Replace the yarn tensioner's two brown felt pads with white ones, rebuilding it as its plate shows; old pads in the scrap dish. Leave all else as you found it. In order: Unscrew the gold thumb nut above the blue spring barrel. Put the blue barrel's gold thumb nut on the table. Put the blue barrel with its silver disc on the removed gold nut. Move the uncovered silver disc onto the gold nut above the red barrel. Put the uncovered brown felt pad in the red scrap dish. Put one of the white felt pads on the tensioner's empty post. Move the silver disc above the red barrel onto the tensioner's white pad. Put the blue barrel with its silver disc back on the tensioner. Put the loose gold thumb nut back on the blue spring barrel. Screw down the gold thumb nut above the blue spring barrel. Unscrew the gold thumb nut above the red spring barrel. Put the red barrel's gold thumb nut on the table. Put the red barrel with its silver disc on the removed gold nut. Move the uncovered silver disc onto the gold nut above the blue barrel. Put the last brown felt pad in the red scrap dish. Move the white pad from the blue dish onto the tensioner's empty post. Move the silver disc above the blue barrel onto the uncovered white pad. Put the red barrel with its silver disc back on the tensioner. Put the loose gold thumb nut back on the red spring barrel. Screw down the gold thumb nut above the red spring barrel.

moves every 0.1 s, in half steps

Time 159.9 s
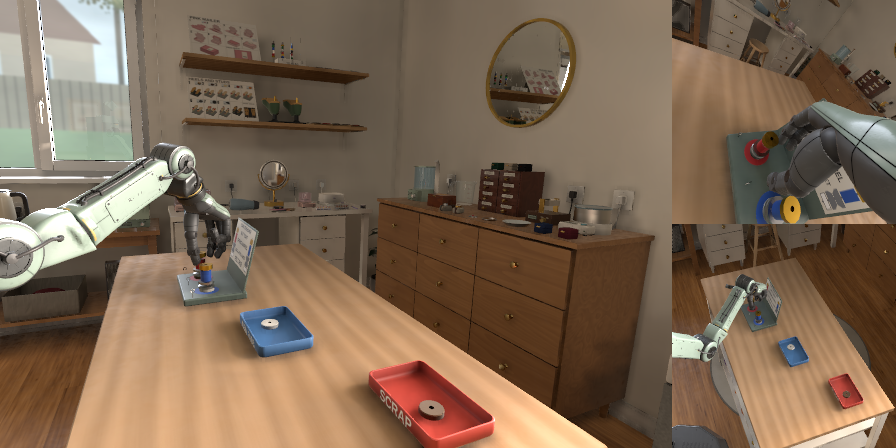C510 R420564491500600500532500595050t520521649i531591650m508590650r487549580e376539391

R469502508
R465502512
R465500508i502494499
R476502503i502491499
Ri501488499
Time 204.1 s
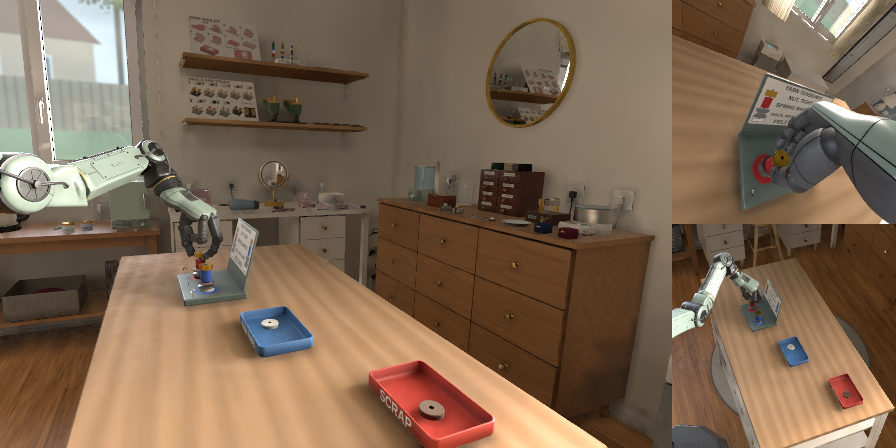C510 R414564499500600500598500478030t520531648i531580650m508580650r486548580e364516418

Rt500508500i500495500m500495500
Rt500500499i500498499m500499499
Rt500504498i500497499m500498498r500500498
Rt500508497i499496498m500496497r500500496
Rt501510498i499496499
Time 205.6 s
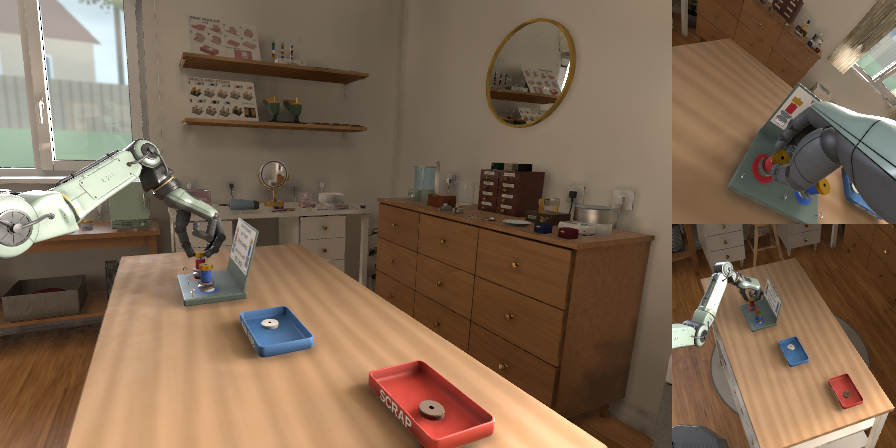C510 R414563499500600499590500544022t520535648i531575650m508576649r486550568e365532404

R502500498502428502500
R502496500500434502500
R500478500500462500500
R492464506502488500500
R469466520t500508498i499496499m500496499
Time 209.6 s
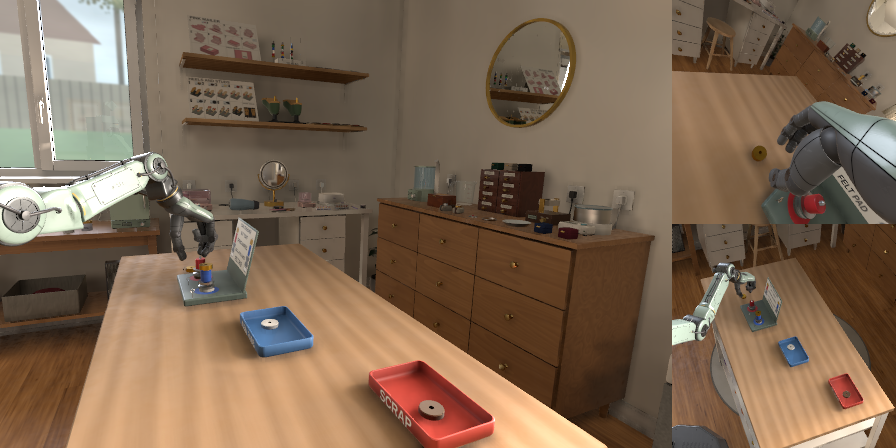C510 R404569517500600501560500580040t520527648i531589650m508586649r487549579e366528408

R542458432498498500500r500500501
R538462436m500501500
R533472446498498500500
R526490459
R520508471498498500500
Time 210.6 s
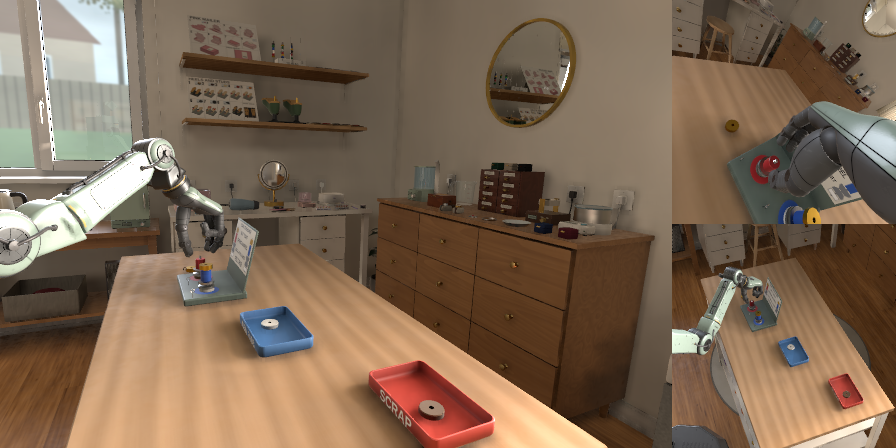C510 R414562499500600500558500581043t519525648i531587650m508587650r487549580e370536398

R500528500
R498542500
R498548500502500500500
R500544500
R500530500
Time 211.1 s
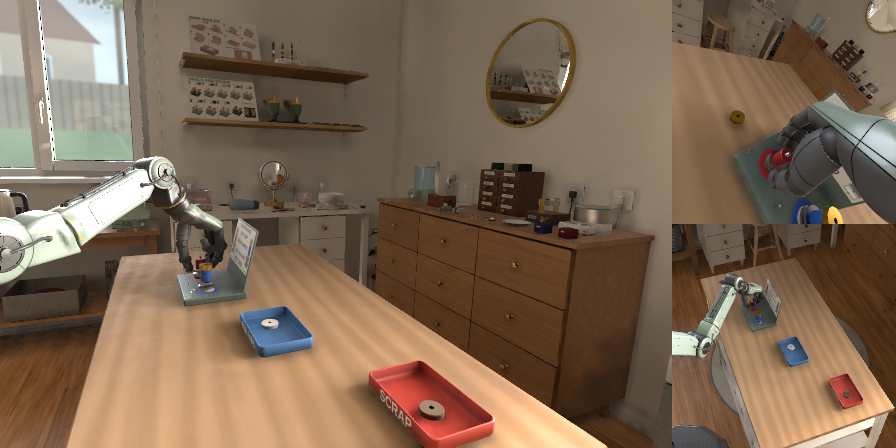C510 R414572499500600500558500581043t519525648i531587650m508588650r487549580e369538395

R500514498
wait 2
R500500500
Rt500501500i500499500m500498500
Rt500505500i500495500m500495500
Rt500508500i500492500m500492500
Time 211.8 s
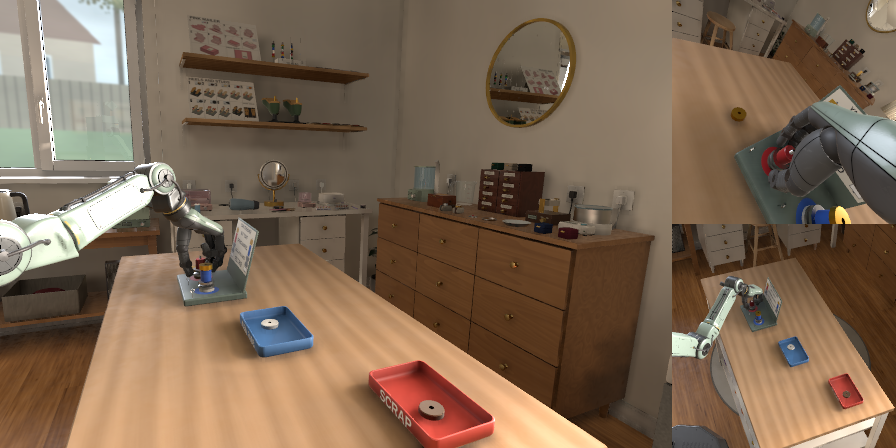C510 R414574499500600500558500581040t520526648i531586650m508585650r487549580e369539394

Rt500505500i500495500m500495500
Rt500503500i500495500m500495500
Rt500501500i500499500m500499500
Rt500504499i500498499m500498499r500500498
Rt501508498i499497499m500497498r500500496
R500498500
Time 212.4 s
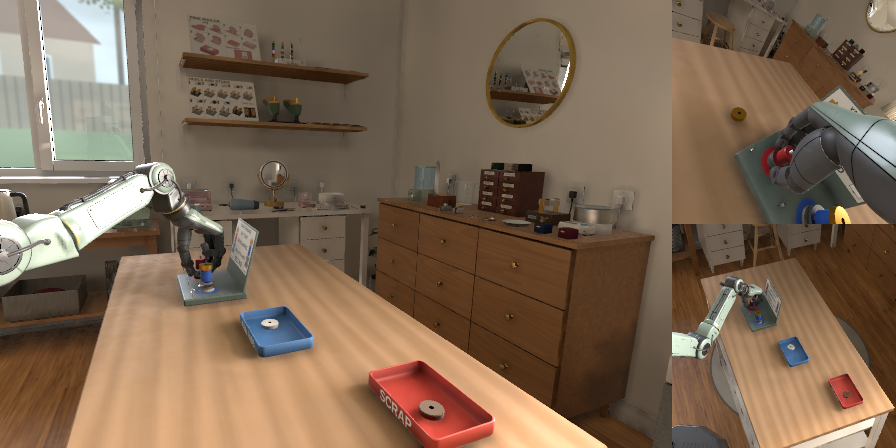C510 R414574499500600500558500581030t520531648i531580650m508580650r487549578e369539394

R500492500t501508499i499496500m500496499r500500496
R500486500r500500497
R500478500i500495499m500495499r500500497
R500472500r500501497
R500476500
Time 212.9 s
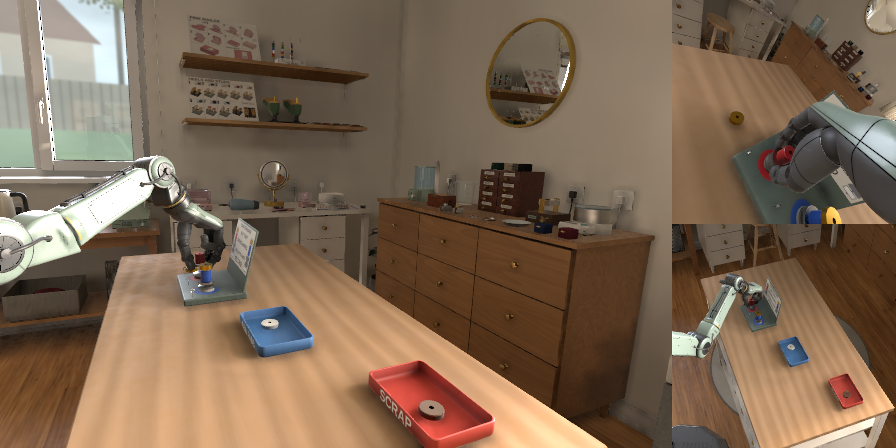C510 R414571499500600500558500581029t520531649i531580650m508580650r487549573e369538395

R500484500t500508498i499497499m500496499r500501497
R500488500
R500488500r500501497
hold
hold
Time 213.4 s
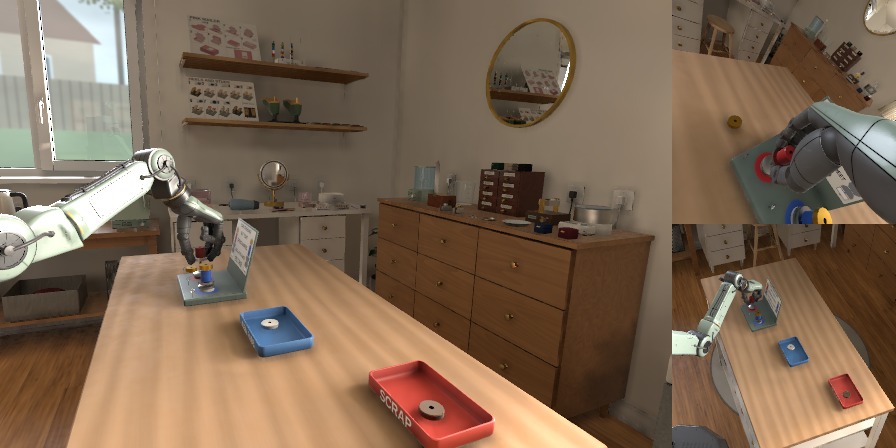C510 R414567499500600500558500581029t519532649i530580650m508580650r487550569e370537396

Ri500496499r500501499
hold
R500496500t501512497i500494499m500494498r500501500
R500480500t502524493i499489497m499488496r500499502
R498464502t504537486i497482494m499482492
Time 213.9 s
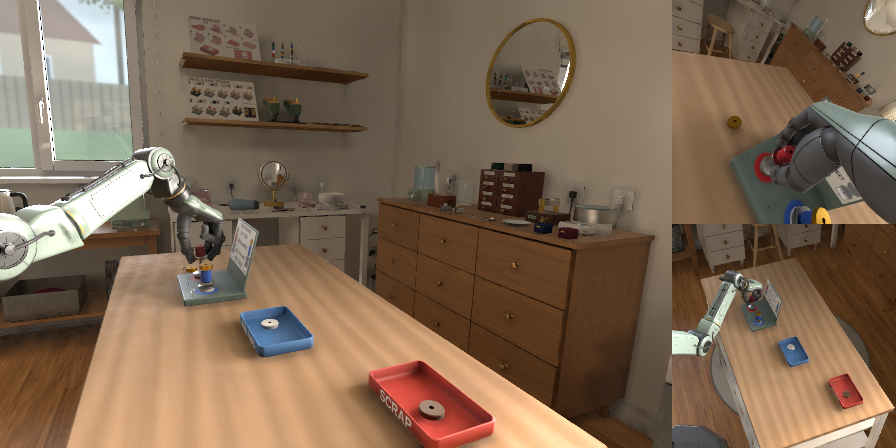C510 R414565499500600500558500581028t519532648i531579650m508580650r487551568e370537397

R491466512t504537486i497482494m499481492r499500500
R484478527i497481494r500501499
R478502539498502502500t505535487
R471522548t505533488i497483495m500483493
R462538560500502500500t504529490i497485495m500485494r500500499
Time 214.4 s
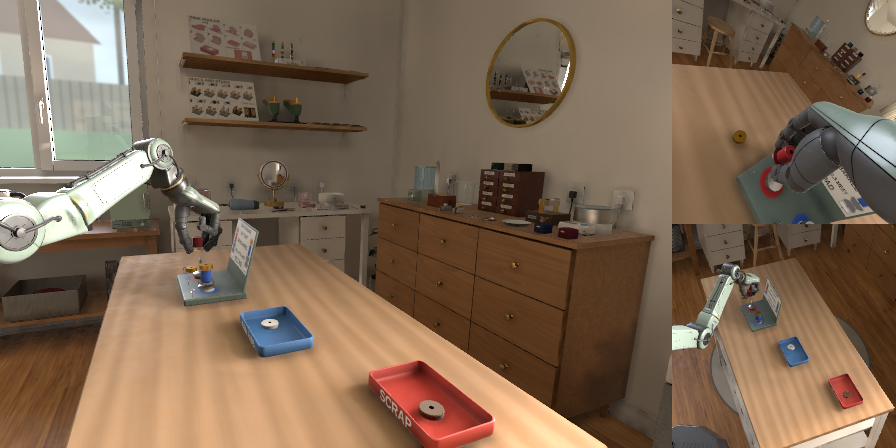C510 R409563507499600499559501581026t519534648i531578650m508579650r487552568e369532403

R460544568502504498500t504525492i498487496m500487495
R460542562t504522494i498489497m500489496
R467536550t503520494i498490497m500490496
R478536539502502500500t503519495i498491498m500490497
R482536529t502518495m500491497
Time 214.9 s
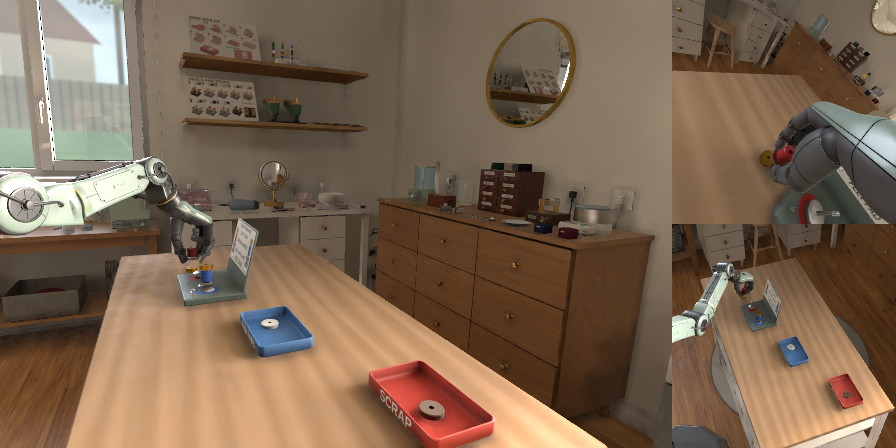C510 R400574523500600499561501579027t519533648i531579650m508579650r486551567e365522413

R491532516t503520494i498490497m499490496
R498522504t503521494i498489497m499489496
R500510500
R500502500t503524493i498487496m500488495
Rt503525492
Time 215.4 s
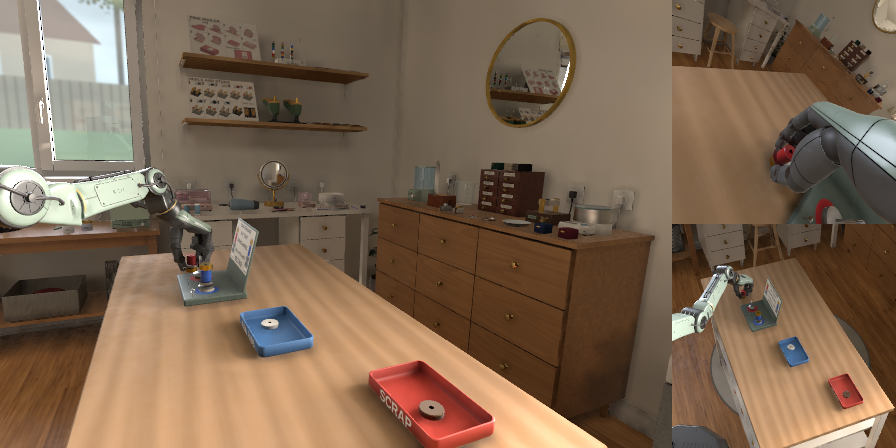C510 R399579525499600500561500579026t520533648i531579650m507579650r486551567e364521415

hold
Rt502519495i498490497m500491497
Rt501506499i499497499m500497499
Rt500499500i500501500m500501500
hold
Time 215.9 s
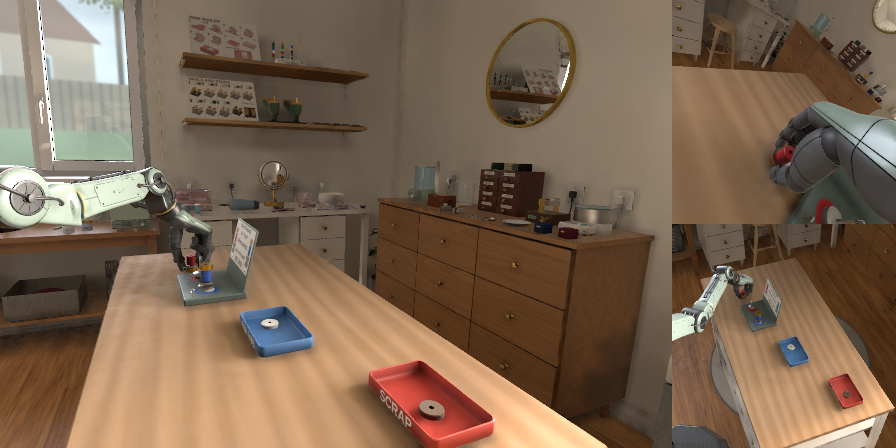C510 R399579525499600500561500579030t519531649i531580650m507580650r486551567e364521414

Ri500501500m500501500
Rt500500499i500501500m500501500
Rt500498500i500503500m500503500
Rt500493500i500507500m500507500r500499503
Rr500499506
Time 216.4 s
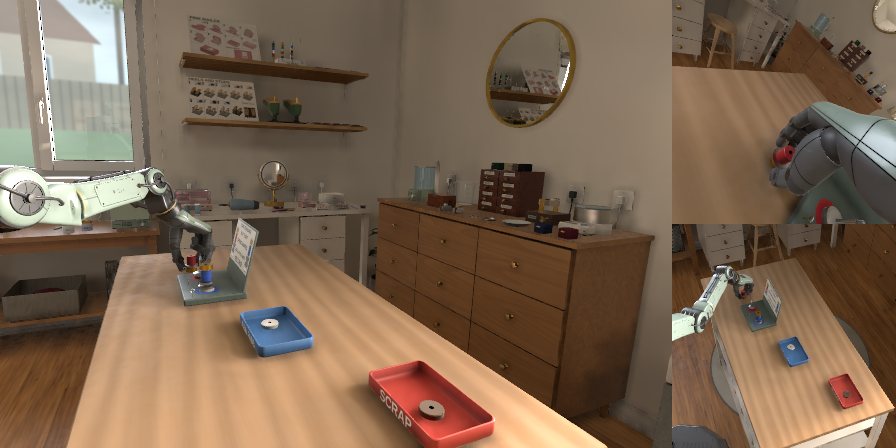C510 R399579525499600500561500579039t519527648i531585650m507585650r486551569e364521414

Rt500496500m501504500r500499506
Rr500499507
Rr500499506
R500496498r500498505
R500478498r500499503
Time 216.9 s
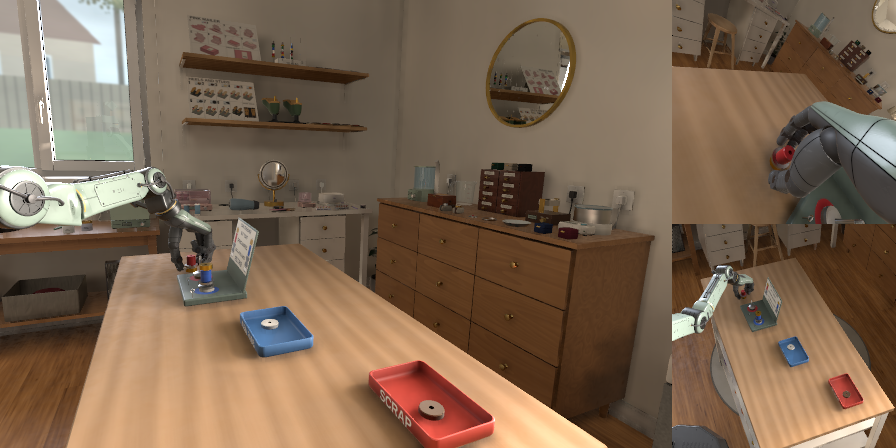C510 R399578525499600500561501579044t519524648i531588650m508588650r487548579e364521414

R500456498
R502442496
R507438488
R518452471
R529470454500498500500
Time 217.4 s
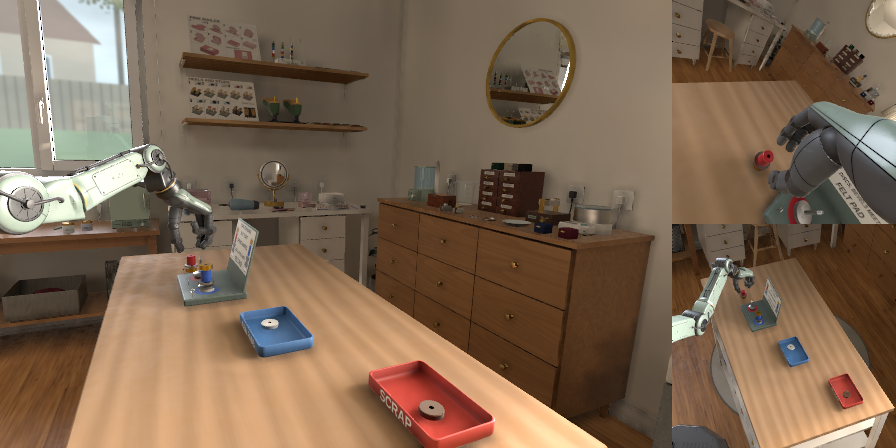C510 R401564520500600500561500579044t519524648i531588650m508588650r487548580e365523413

R540478436
R544480426498496500500
R542484426498496500500
R538488436
R529504452
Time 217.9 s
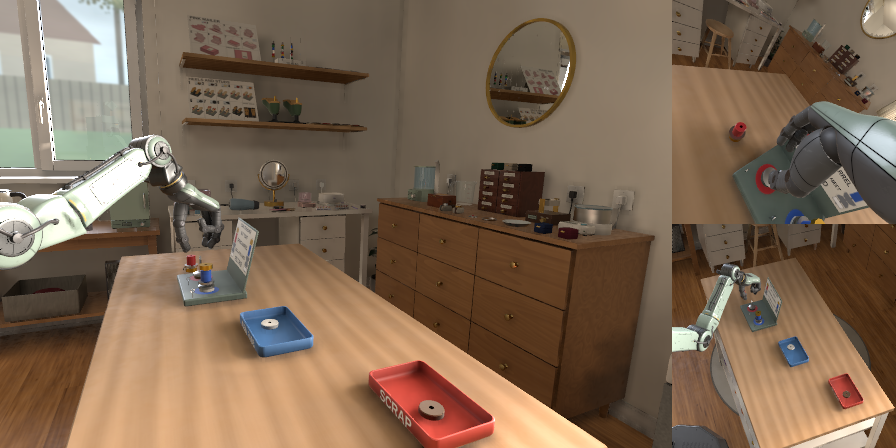C510 R412560502500600501559499581044t519524648i531588650m508588650r487548580e369534401

R522516467498498500500
R511514483
hold
hold
hold
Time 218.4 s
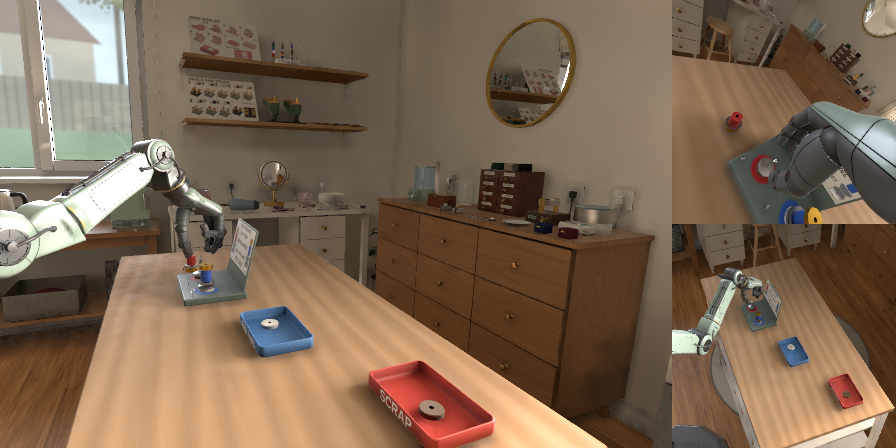C510 R414562499500600500558500581044t519524648i531588650m508588650r487548580e370536397

R500514500
R500532500
R500550500
R500556502
R500550500
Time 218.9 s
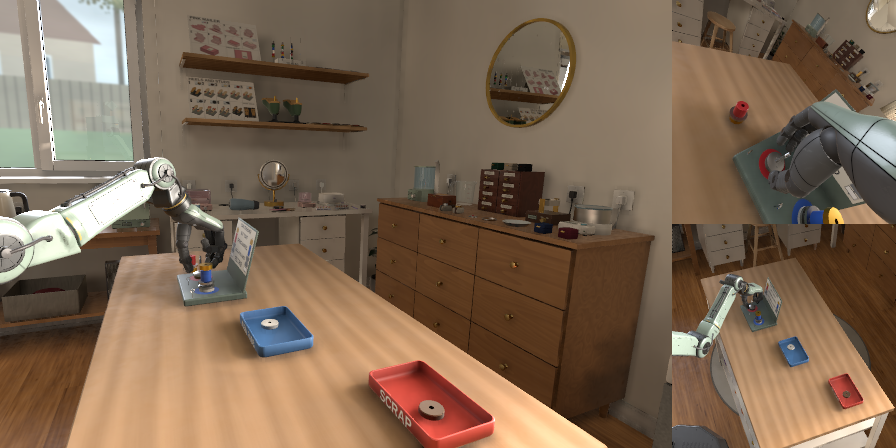C510 R414573499500600499558500581044t519524648i531588650m508588650r487548580e369538395

R500536498
R500518498
R500504500
hold
Ri499500500
Rt500501501i499498500m500498500
Rt500504501i500495500m500495500
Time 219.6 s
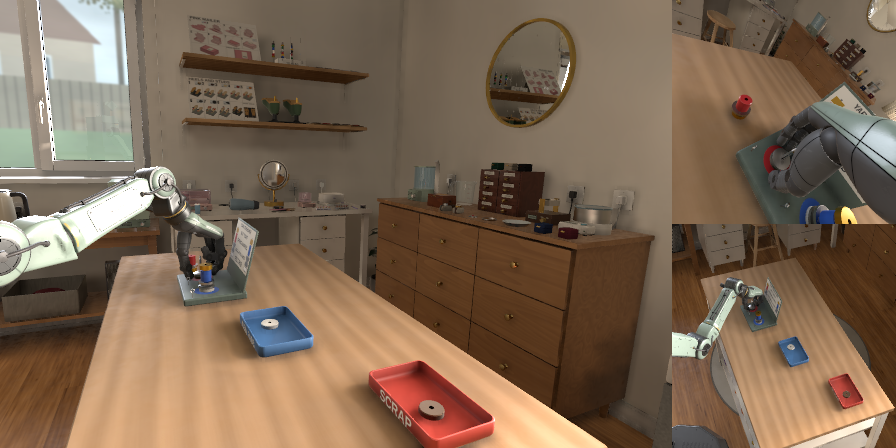C510 R414577499500600500558500581043t519525649i530587650m508587650r487548580e369539394

Rt500508500i500495500m500495500
Rt500506500i500495500m500495500
Rt500506500i500495500m500495500
Rt500505500i500495500m500495500
Rt500502499i500499499m500499499
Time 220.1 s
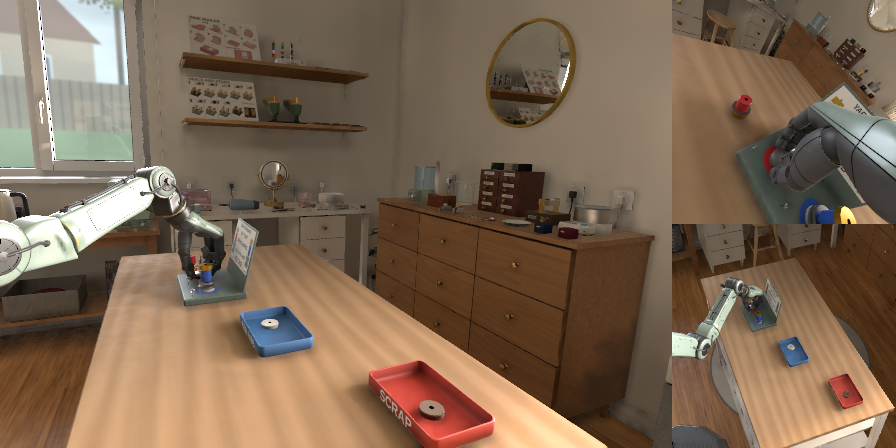C510 R414576499500600500558500581030t519530649i531580650m508580650r487548580e369539394

Rt501506498i500498499m500498499r500500498
Rt501510497i499497499m500497498r500500496
hold
Ri499496499r500500496
R500494500m500496499r500500497
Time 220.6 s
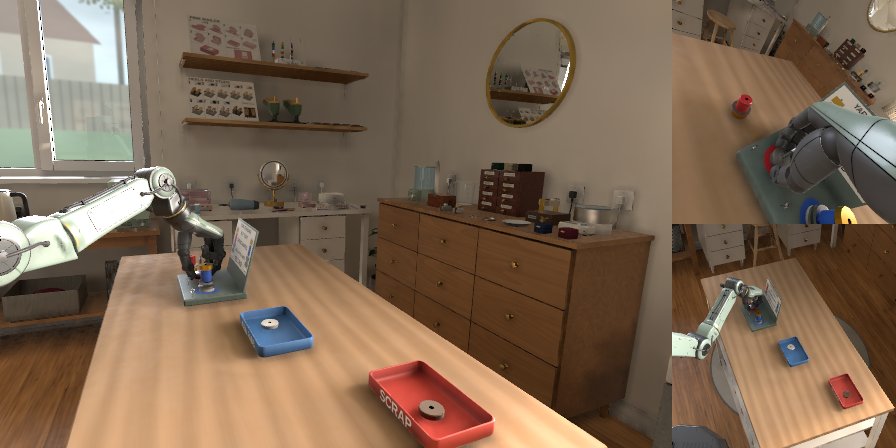C510 R414577499500600500558500581029t520532648i530580650m508580649r487549575e369539394

R500486500r500500497
R500470500r500501497
R500458500
R500464500r500501497
R500480500
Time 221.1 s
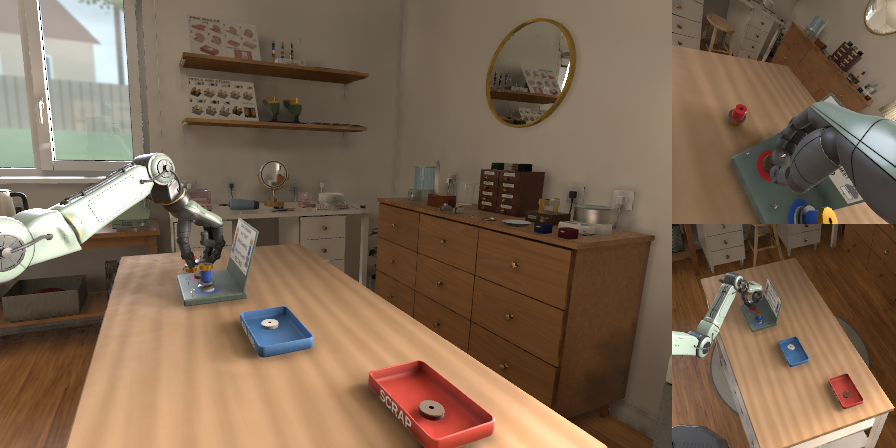C510 R414569499500600500558500581029t520532648i530580650m509580650r487550570e369538396

R500488500r500501497
R500490500
hold
Rt500508499r500501499
R500498500
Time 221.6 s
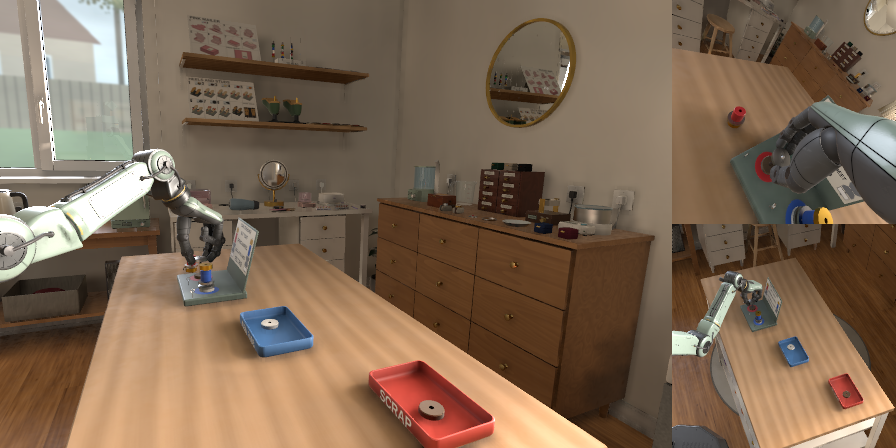C510 R414567499500600500558500581029t519532648i530580650m509580650r486551568e370537396

hold
Rt501509498i500495499
R500486500t502521494i499490497m499490496r500500502
R500470498t504535487i498483495m499483493
R507462486t504540484i497480494m499480492r500500501
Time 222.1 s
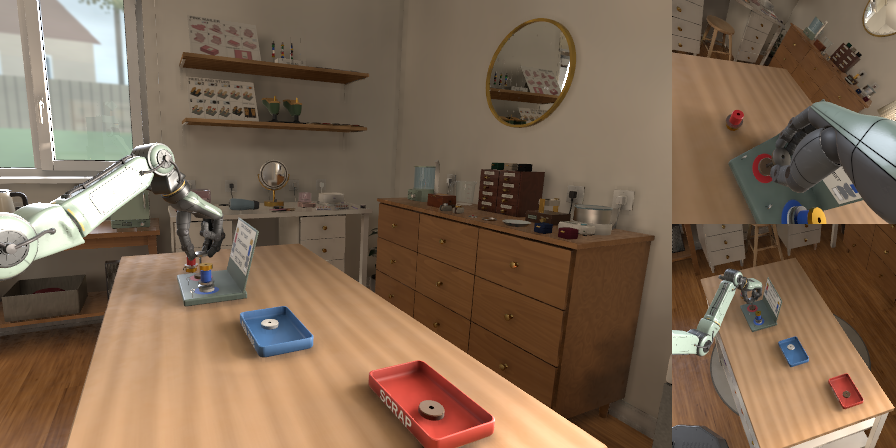C510 R414563499500600500558500581027t519534648i531579649m508580649r486551569e370537397

R514464471t504540484i497479494m499480492r500500499
R521472457t505539484
R525480447t506537486i498481494
R530486440t506532489i498484495m499484494
R532492434t505527491i498486496m500486495
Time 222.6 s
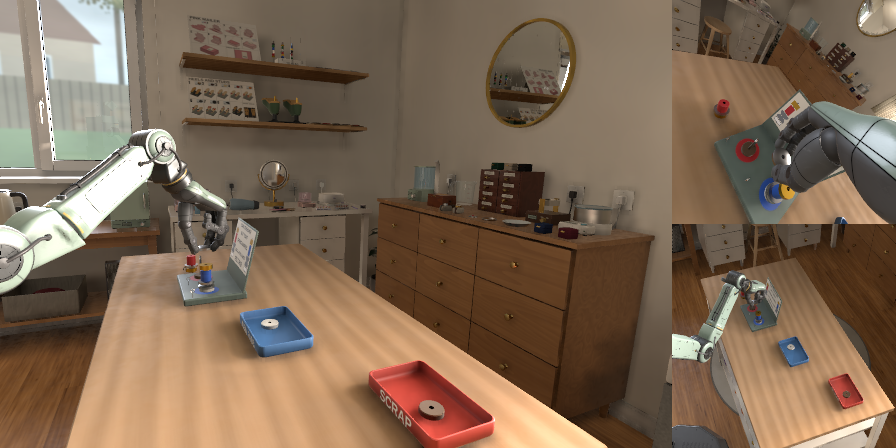C510 R421557485501600500558499581026t518534648i532578650m507579649r486551568e373540391

R528508438t504523493i498489496m500489496
R525524449t504519495i498490497m500491497
R516530467t504517495i498491497m500491497
R505526488
R500514498t503519495
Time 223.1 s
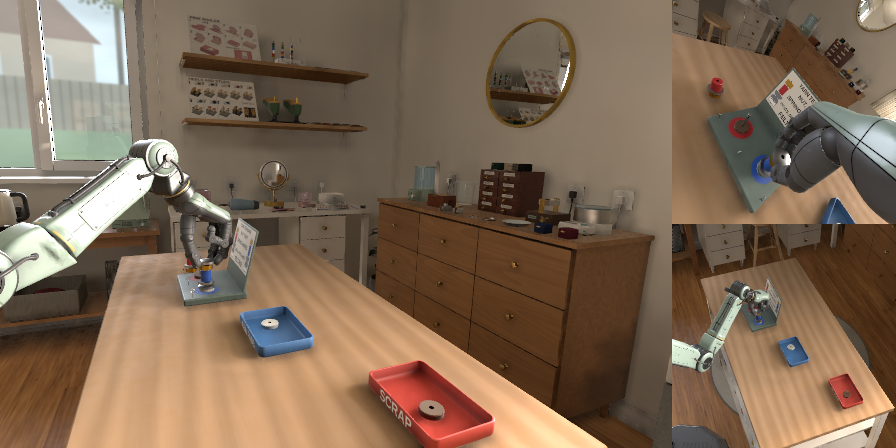C510 R425563476500600500558500581027t519533648i532579650m508579649r486551568e373545383

R500506500t503523493i498488497m500489496
Rt503528491i497485496m500486495
hold
Rt503526492i497487496m500488495
Rt502512497i499494498m500495498
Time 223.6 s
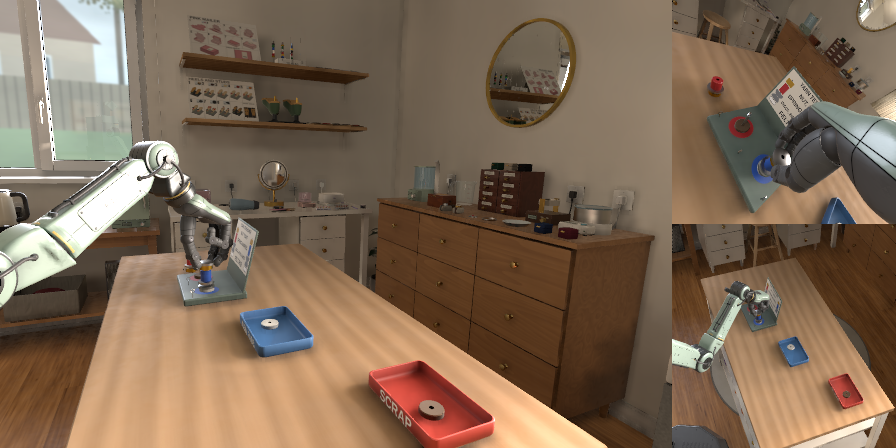C510 R425563476500600500558500581026t519533648i531579650m508579649r486551568e373545383

Rt501500500i501500500m499500500
Rt500499500i500501500m500501500
Ri500501500
Rt500500499i500501500m500501500
Rt500499500i500502500m500502500
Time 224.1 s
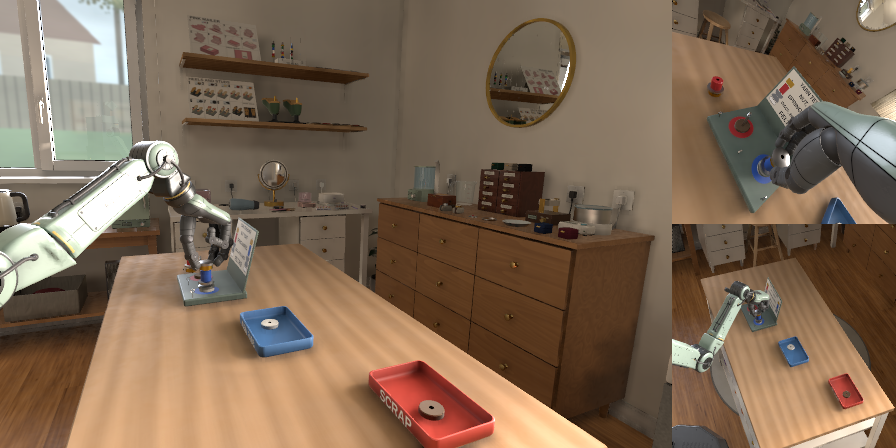C510 R425563476500600500558500581031t519531648i532581650m508581650r486551568e373545383

Rt500495500i500506500m500506500r500499502
Rt501494500i499506500r500498506
Rt501496500i499504500r500497508
Rr500498507
R498484500r500499505
